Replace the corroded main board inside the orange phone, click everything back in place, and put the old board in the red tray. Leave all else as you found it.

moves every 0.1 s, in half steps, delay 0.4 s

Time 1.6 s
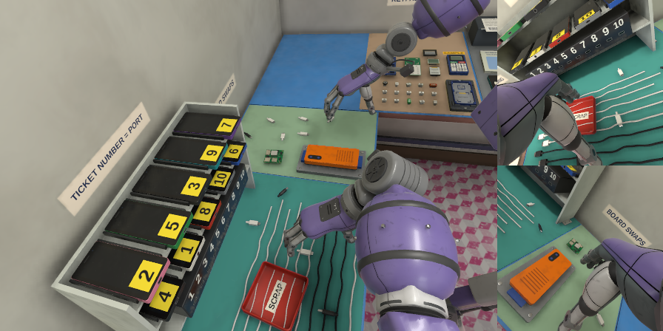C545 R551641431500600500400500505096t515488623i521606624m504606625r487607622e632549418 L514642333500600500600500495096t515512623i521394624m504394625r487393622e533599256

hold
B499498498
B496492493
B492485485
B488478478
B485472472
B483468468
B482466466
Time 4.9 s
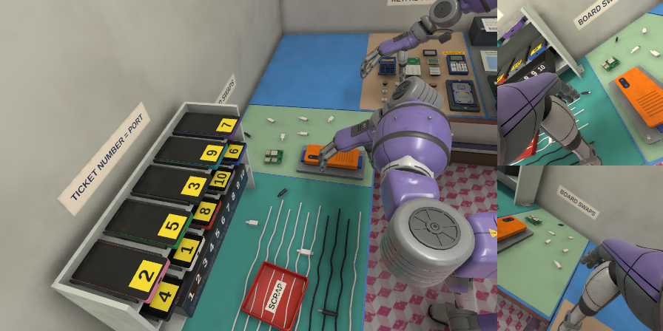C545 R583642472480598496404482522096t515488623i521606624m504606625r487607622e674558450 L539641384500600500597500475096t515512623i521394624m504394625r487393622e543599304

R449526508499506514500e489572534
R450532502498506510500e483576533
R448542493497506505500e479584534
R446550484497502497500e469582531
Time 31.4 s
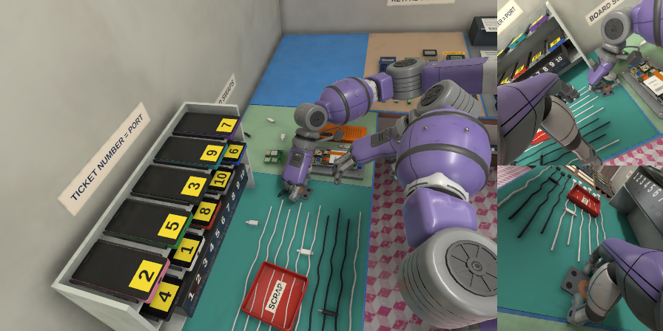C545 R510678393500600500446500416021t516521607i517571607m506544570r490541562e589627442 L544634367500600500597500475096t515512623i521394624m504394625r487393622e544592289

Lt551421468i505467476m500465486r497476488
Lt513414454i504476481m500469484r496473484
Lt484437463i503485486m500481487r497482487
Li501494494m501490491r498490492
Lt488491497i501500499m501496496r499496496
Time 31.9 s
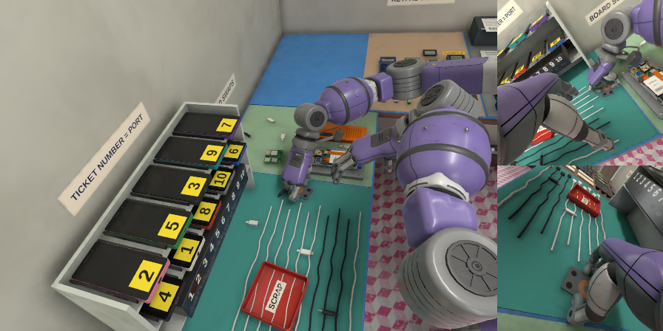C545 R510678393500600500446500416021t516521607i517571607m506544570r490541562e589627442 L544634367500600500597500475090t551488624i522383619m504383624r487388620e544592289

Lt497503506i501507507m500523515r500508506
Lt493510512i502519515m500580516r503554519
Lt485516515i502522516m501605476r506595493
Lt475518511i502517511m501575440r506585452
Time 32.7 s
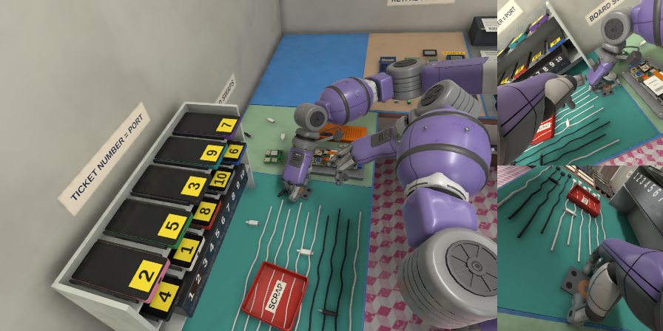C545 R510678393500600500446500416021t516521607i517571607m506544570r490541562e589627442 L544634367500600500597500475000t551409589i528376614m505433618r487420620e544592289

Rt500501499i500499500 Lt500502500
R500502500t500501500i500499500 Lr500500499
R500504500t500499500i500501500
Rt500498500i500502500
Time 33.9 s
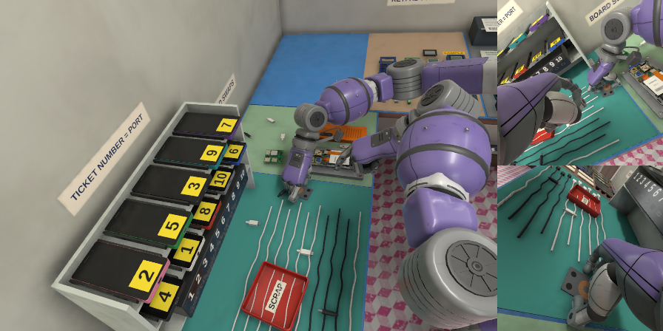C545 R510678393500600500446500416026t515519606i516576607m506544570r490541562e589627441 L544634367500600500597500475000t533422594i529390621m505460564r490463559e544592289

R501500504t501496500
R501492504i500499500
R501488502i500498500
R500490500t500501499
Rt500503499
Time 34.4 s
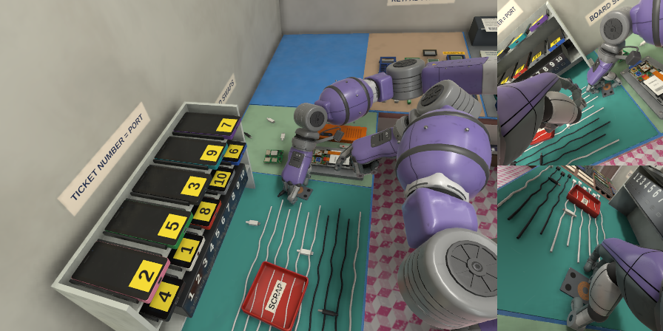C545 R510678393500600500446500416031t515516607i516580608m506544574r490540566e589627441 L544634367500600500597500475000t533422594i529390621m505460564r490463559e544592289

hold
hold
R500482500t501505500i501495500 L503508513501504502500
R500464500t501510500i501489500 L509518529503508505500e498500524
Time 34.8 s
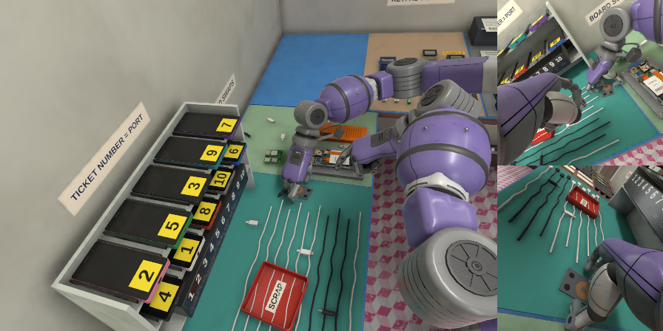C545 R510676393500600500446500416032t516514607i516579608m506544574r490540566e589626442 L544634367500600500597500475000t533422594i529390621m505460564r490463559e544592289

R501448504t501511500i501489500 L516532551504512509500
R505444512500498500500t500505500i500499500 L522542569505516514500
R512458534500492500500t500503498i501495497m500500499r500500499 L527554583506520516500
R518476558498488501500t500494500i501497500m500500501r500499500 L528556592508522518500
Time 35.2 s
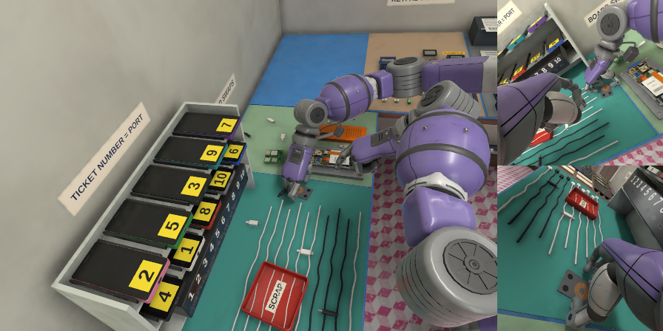C545 R510674393500600500446500416026t516518607i516575608m506544574r490540566e589626442 L545635369499600501596501473000t533422594i529390621m505460564r490463559e543593290

R527492583498484501500t500499500i500496501 L528558594510524519500e505532578
R532498601498482500500t501502500m500500501r500500501 L523558590508522517500e509532570
R537502606498480500500i500499500 L502558581507518512500e511534556
R532500595498480501500t500503499i501496498m500500499 L480556569506512510500e510532542
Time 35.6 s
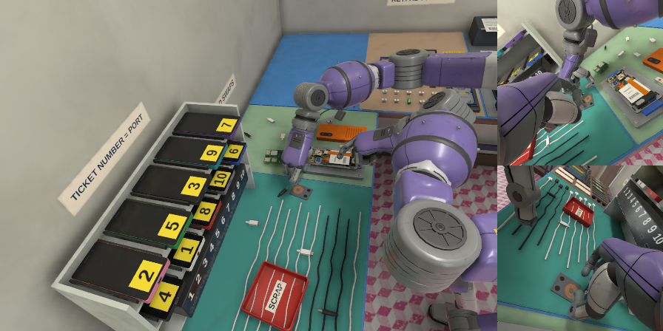C545 R511664398500600500449500414014t517527606i517567607m506544574r490540565e590621445 L549645384490599505592511461000t533422594i529390621m505460564r490463559e542596302

R524502570500486500500t500511496i502488494m500500497r500500497 L455554555e507534522
R515500547500490500500t500501500i500499500m500500499r500500499 L444550544e505528514
R507500522t500499501i499505502m500500501r500500501 L449540529
R502500509i499507503 L464526520
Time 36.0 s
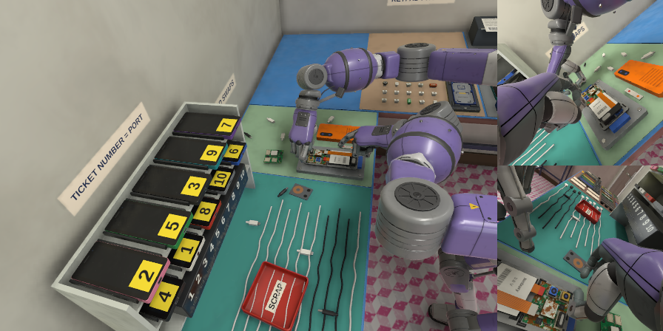C545 R518664418499600498461497408012t518527606i518565608m506544575r490540566e597621451 L551656402480597512584523450000t533422594i529390621m505460564r490463559e544603317

Rr500500501 L481512510
hold
L498500500
hold
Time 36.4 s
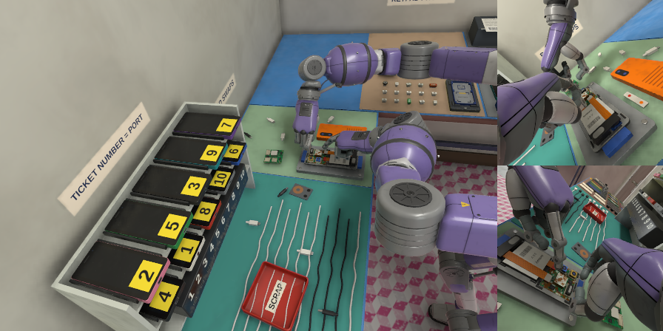C545 R521664426499600497467497406007t518531605i518562607m506543573r490540565e599620454 L543665410479597512582524449000t533422594i529390621m505460564r490463559e546609322

R500502500 L498502500
R502512499 L498508501
R507524496500502500500 L496516501
R507530498 L495520503
R504528499 L496520501
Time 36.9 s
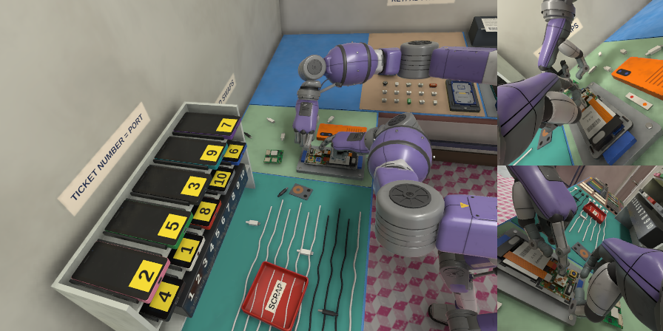C545 R521664427499600497466497406010t517529606i518565608m506543574r490540566e599620453 L540667411479597513582525449000t533422594i529390621m505460564r490463559e546610322

R502522499 L500520502
R500518498 L500518500
L500520500
L498522500e501504502
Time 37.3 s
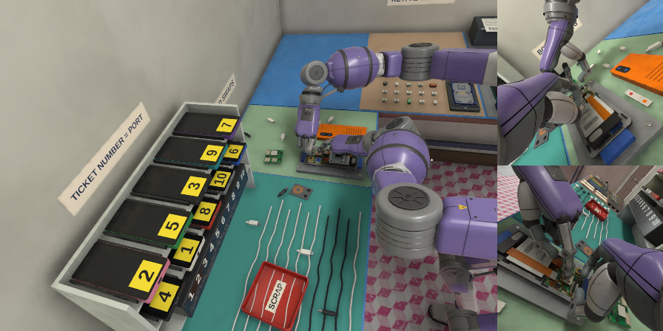C545 R522668426499600497466497406010t517529606i518565608m506543574r490540566e600622454 L539670411479597513582525449000t533422594i529390621m505460564r490463559e546612322

L498520500
hold
Li500505502
hold
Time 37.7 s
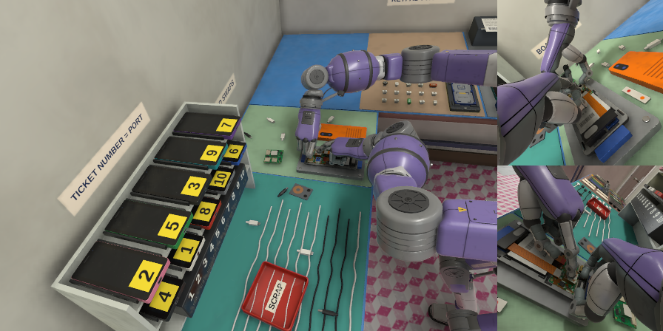C545 R522671426499600497466497406009t517529606i518564607m506543574r490540566e601624453 L539672412478596514582527449000t533422594i529387620m505460564r490463559e546614322

R500504502t500502500i500498500 Li500506503
Rt500505500i500496500
R498506501i500496500 Li500507503
Rt500499500i500496500 Li500509504
Rt500500499i500498499 Li500510504
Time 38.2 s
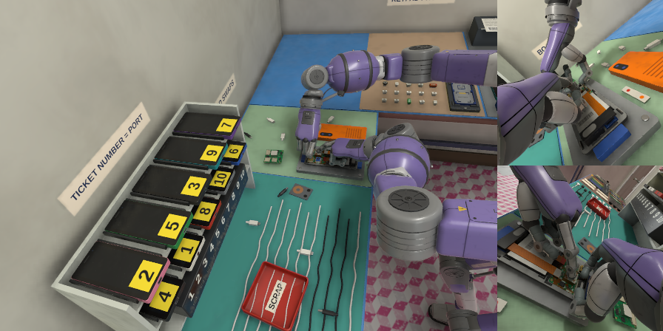C545 R522671426499600497466497406009t517529606i518564607m506543574r490540566e601624453 L539673412477596515582528450000t533422594i529386619m505460564r490463559e546614322

Rt501506497i501494497m500500498r500500498 Li500510504
Rt501512495i502490495m500500497r500500497
Rt501514494i502488494m500500497r500500497 Li500511504
Rt501515493i502487493m500500497r500500497
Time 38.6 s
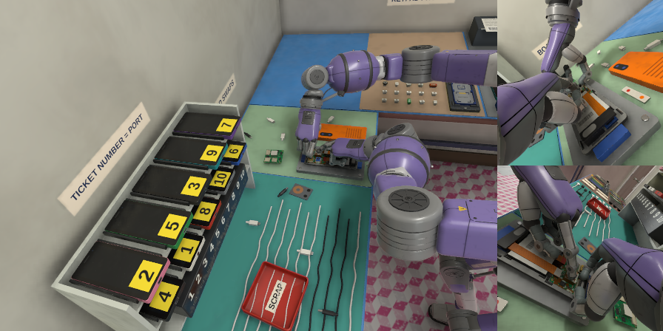C545 R522671426499600497466497406006t517531606i518561608m506543574r490540566e601624453 L539672412476596515582528450000t533422594i529386620m505460564r490463559e546614322

Rm500500497r500500497 Li500511504
R498502501i503487493m500500497r500500497 Li500512504
R498500501
R498498501m500500497r500501497e500490502 Li500513504
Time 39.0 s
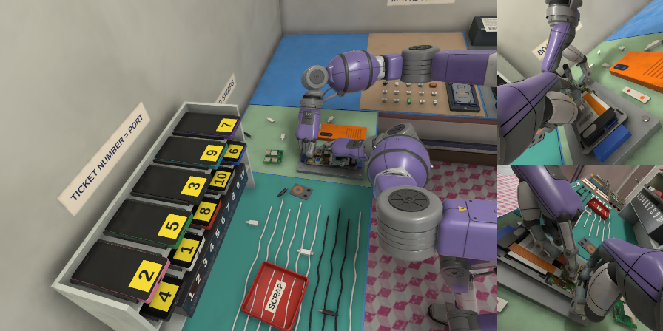C545 R522671426499600497466497406005t518532606i518561607m506544571r490540563e600624453 L539672412476596516582528450000t533422594i529387620m505460564r490463559e546614322

R500496500 Li499514504
R500496500m500500497r500501497
hold
Li499513504
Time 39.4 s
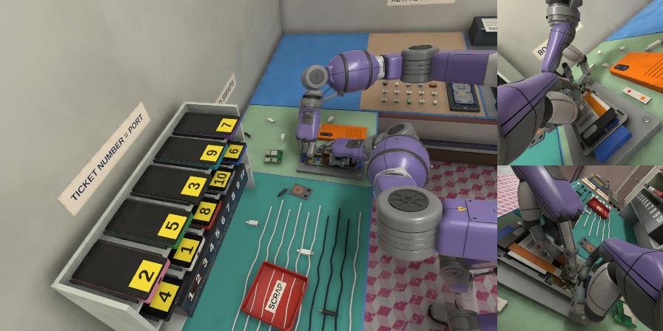C545 R522671426499600497466497406005t518532607i520561608m506544568r490540560e600624453 L539672412476596516582528450000t533422594i529388620m505460564r490463559e546614322

Rt502514492i500487492m500501498r500502499 Li499514504
hold
Li499514505
R498502501
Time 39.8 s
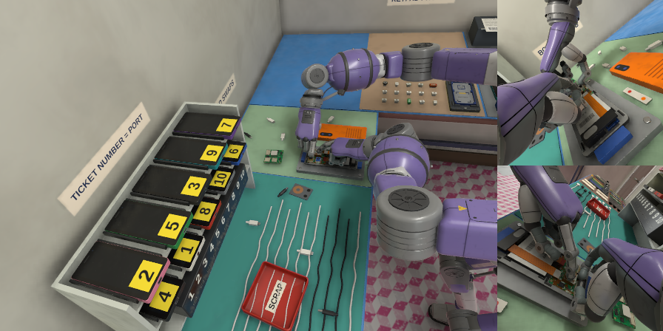C545 R522670426499600497466497406005t517532607i521560608m506544564r490541556e601623454 L539672412476596516582528450000t533422594i529389620m505460564r490463559e547614322

Li498515505
R498502501
hold
Li499516504
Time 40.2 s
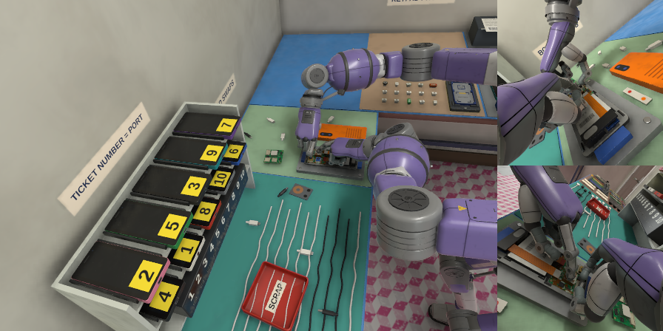C545 R522670426499600497466497406006t518532607i518560608m506545563r490543556e601623454 L539672412476596516582528450000t533422594i529389621m505460564r490463559e547614322

hold
Rt501512493i502489494
Rt501511494i502491495 Li498516505
R500496502t501510495i502492496
R500488502t501509495
R499478504t501508495i501493496
R499472506500502498500
R501474521500508498500i500494497
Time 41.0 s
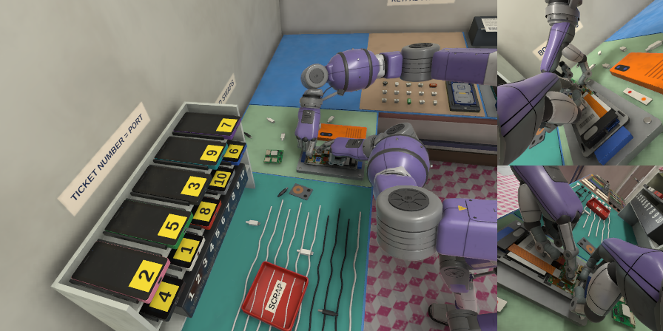C545 R522670426499600497466497406006t518532607i518560608m506545563r490543556e600623454 L539672412476596516582529450000t533422594i529389621m505460564r490463559e547614322

R506484543500514500500t501507496
R511496569500522500500t500507496 Li498517504
R515500595500530500500
R518502610500536500500t500506497
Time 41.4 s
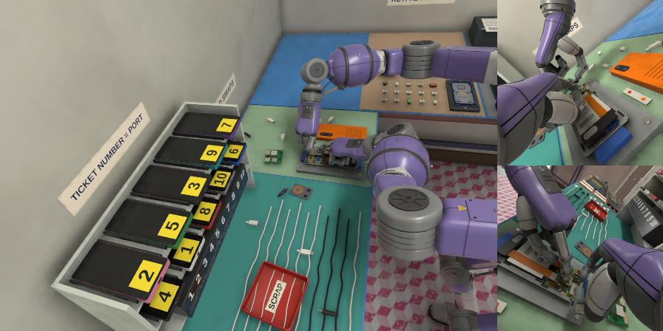C545 R522665427499600498465497407006t518532607i518561608m506545563r490543556e601621454 L539672412476596516582529450000t533422594i529389621m505460564r490463559e547614322

R520502616500538500500e545490526
R520504610500536500500e531486522
R516504599500532500500 Li499517505
R509516570500524500500
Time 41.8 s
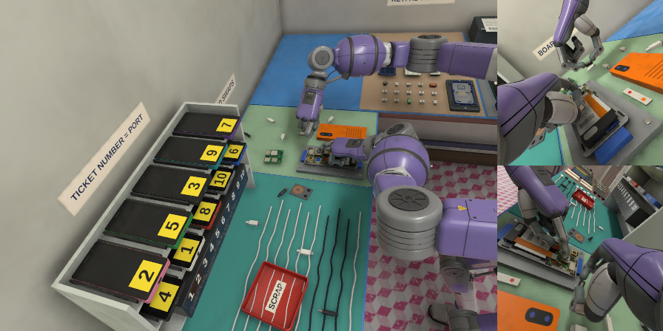C545 R525664443499600498449497414006t518532606i518561608m506545563r490543556e606620458 L539672412476596516582529450000t533422594i529390621m505460564r490463559e547614322

R507538545500516500500
R502552525
R499556510500504500500 Li498517505
R498546501
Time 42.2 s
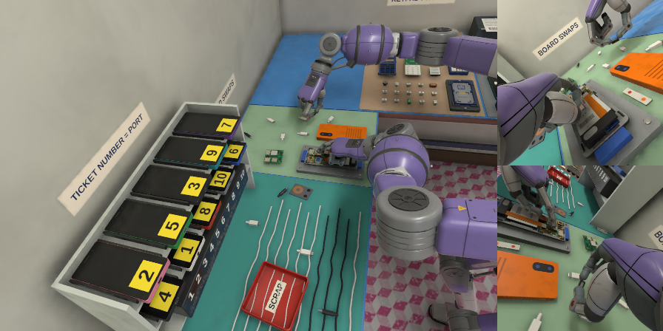C545 R529664464498600498429497429006t518532607i518561608m506545563r490543556e614618463 L539672412476596516582529450000t533422594i529390621m505460564r490463559e546614322

R500530500
R498516501
R498508501
hold
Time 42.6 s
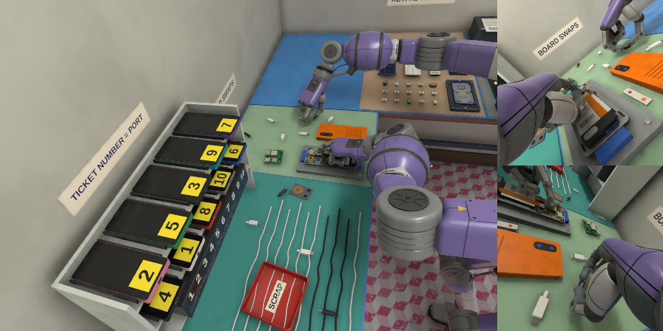C545 R530674468498600497425497434006t518532607i518561608m506545563r490543556e614621462 L539672412476596516582529450000t533422594i529390621m505460564r490463559e546614322

hold
Rt500504498i501495498
R500504500t500501499i500498499 Li498518504
Rt500499500i500501500
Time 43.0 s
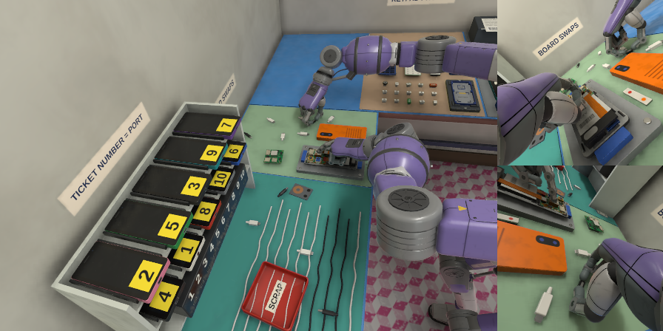C545 R530677468498600498425497434006t518532606i518561608m506545563r490543556e614623461 L539672412476596516582529450000t533422594i529390621m505460564r490463559e546614322

Rt500498500
R498492501i500502500
R498478501
R498456500m500499504r500498504 Li498517505
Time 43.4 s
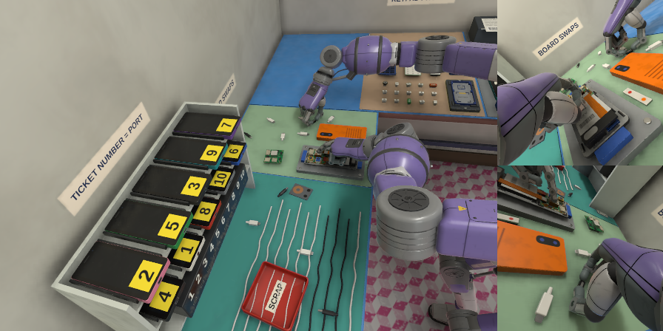C545 R530677468498600498425497434006t518532606i518561608m506545563r490543556e614623462 L539672412476596516582529450000t533422594i529390621m505460564r490463559e546614322

R499444498500498500500m500498507r500497506
R496446484500494500500m500499509r500497507
R491460469500490500500r500499506e495480503
R486480443500480498500m500501504
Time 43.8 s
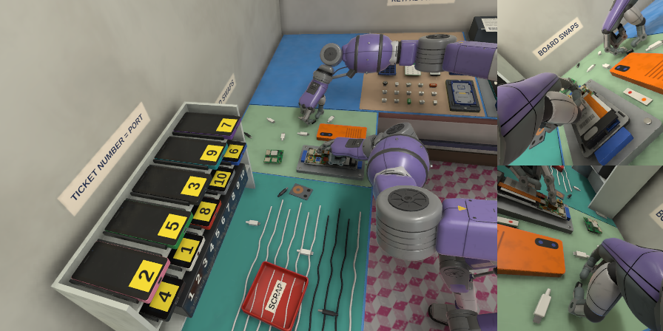C545 R530674468498600498425497434009t518530606i518563608m506545563r490543556e614622462 L539672412476596516582529450000t533422594i529390621m505460564r490463559e546614322

R481492421500474500500t499500500
R477502401500468500500m500500502r500500501
R476502391500464500500
R475502388500464500500e453504474
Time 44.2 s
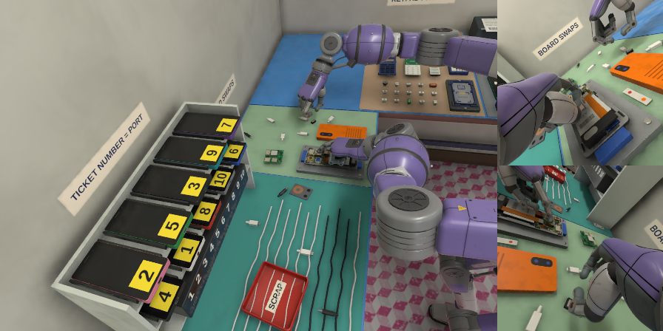C545 R529664464498600498429497430008t518530606i518563608m506543572r490540564e614618463 L539672412476596516582529450000t533422594i529390621m505460564r490463559e546614322

R476500391498464500500e452504469
R476500397498466500500e447502466
R478502406498470500500
R484500432500478500500
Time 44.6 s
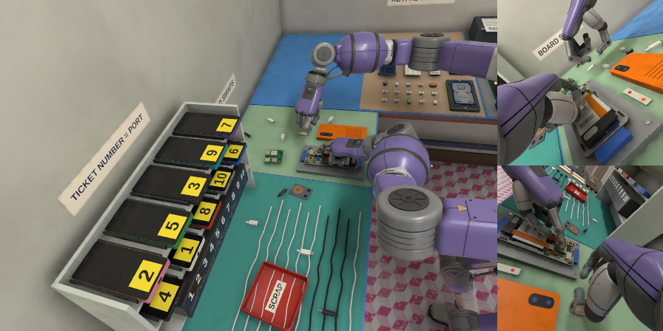C545 R524664443498600498447498415008t517530606i518563608m507543574r490540566e608619460 L539672412476596516582529450000t533422594i529390621m505460564r490463559e546614322

R490500456500484500500
R495502480
hold
hold
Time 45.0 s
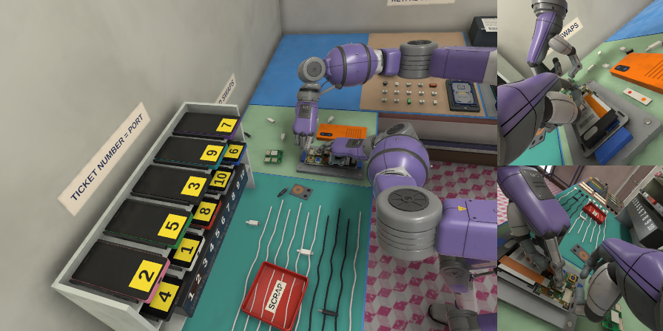C545 R520664422499600497468497405008t517530606i518563608m507543574r490540566e598620453 L539672412476596516582529450000t533422594i529390621m505460564r490463559e546614322

Li499518504
R500502502
R502512500
R504524499
R504532499500498500500
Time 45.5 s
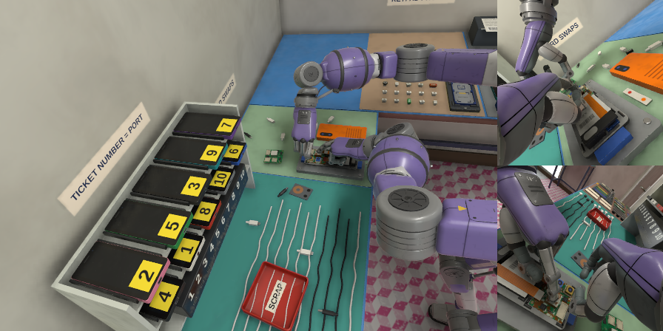C545 R519664418499600497473497404008t517530606i518563608m507543574r490540566e595620450 L539672412476596516582529450000t533422594i529390621m505460564r490463559e546614322

R502530500
R500524500 Li498517505
R500518502
R498510501
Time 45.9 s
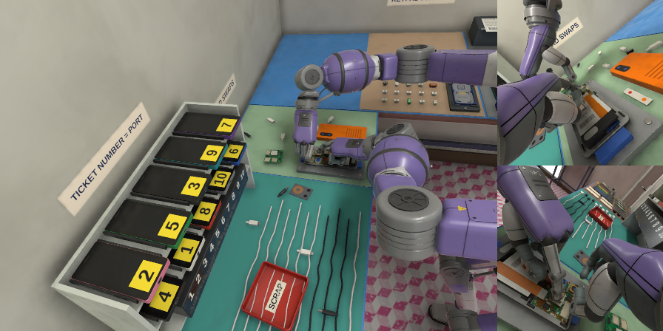C545 R520667418499600497473497404008t517530606i518563608m507543574r490540566e596621450 L539672412476596516582529450000t533422594i529391621m505460564r490463559e546614322

hold
R498502500
R500502500
Rt500503500i500497500
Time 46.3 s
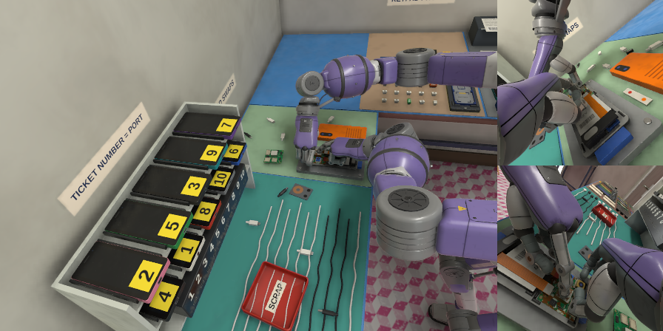C545 R520671418499600497474497404008t517530606i518563608m507543574r490540566e596624450 L539672412476596516582529450000t533422594i529390621m505460564r490463559e546614322

Rt500505500i500495500
Ri500495500
Rt500503500i501495500
Rt500498500i500499500
R498504501t501503497i501494496m500500499r500500499
Rt501510494i502489493m500500497r500500497
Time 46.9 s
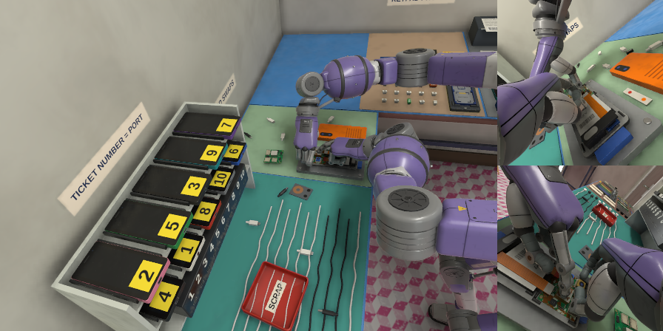C545 R520671418499600497474497404004t517533606i518561608m507543574r490540566e596624450 L539672412476596516582529450000t533422594i529390621m505460564r490463559e546614322

Rt502514492i503486491
R500502502m500500497r500500497
Rt501515493i503484491m500500497r500500497
R500500502m500500497
R500496502m500500497r500501497 Li498518504
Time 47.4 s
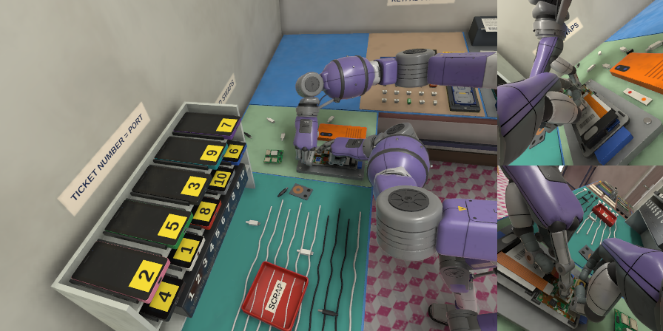C545 R520672418499600497474497404002t518534606i518559608m507543573r490540564e596624450 L539672412476596516582529450000t533422594i529390621m505460564r490463559e546614322

R500496502t501514492m500500497
R500494502 Li497518504
Ri502484489m500500497r500501498
hold
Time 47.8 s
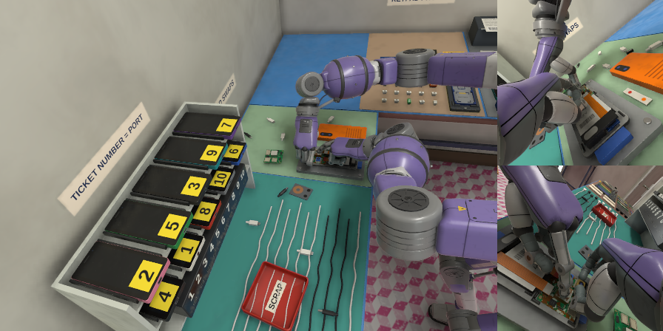C545 R520671418499600497474497404002t518534606i519559609m507543569r490540561e596624450 L539672412476596516582529450000t533422594i529390621m505460564r490463559e546614322

hold
Rm500501498r500501499
Li498517505
hold
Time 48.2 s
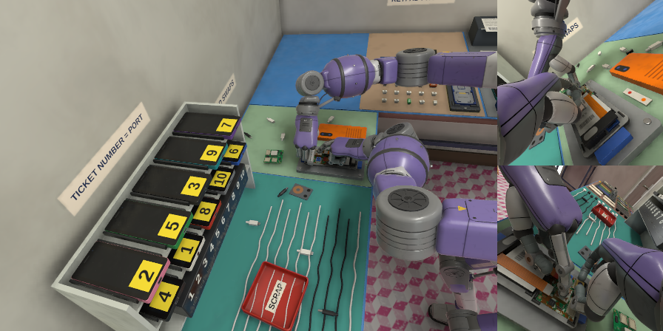C545 R520670418499600497474497404001t518535606i520558609m507543566r490541558e596624450 L539672412476596516582529450000t533422594i529391621m505460564r490463559e546614322

Rt502513493i502486491m500501500
Rt502511494i501488492 Li498516504
R498500500t502509495i502490493
R498494500t501508495i502491494
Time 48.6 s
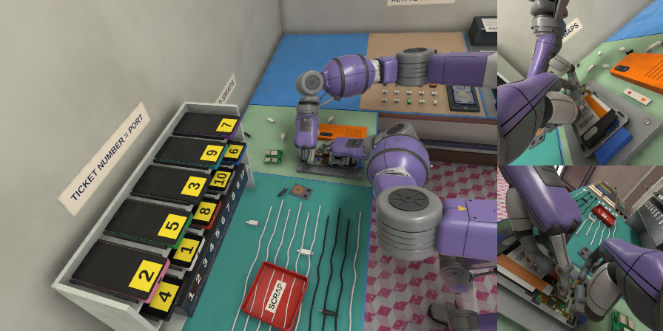C545 R520670418499600497474497404001t517534606i520558609m507544563r490543556e596623450 L539672412476596516582529450000t533422594i528391621m505460564r490463559e546614322

R498484501i502492495 Li499516504
R496474507500504500500t500507496i501493496
R494472515500510500500
R486482538500526500500i501494497 Li499515504
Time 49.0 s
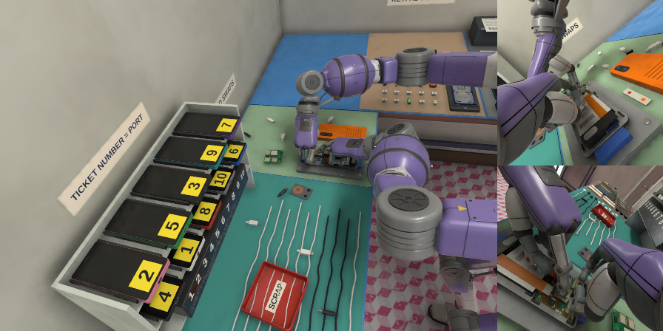C545 R520670418499600497474497404002t518534607i518557608m507545563r490543556e596623450 L539672412476596516582529450000t533422594i528391622m505460564r490463559e546614322

R478494564500542500500i501494497e520486519
R470500585498556500500t500506496
R468504593500562500500t500507496
R476520572500550500500t500506496
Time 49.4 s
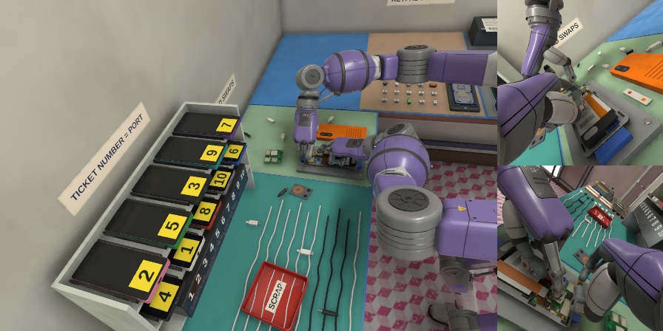C545 R520665419499600498471497404003t518533607i519557608m507545563r490543556e596622451 L539672412476596516582529450000t533422594i529391622m505460564r490463559e546614322

R483538551500536500500 Li498514504
R492554525500518500500
R496560509
R498546500
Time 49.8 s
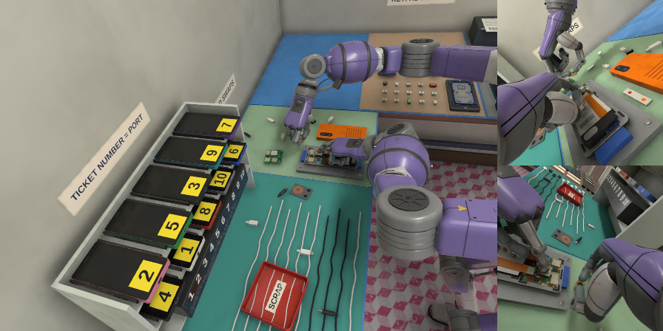C545 R515664432499600497443497418003t518533607i518557608m507545563r490543556e600619455 L539672412476596516582529450000t533422594i529391622m505460564r490463559e546614322

R498530500 Li499514504
hold
hold
hold
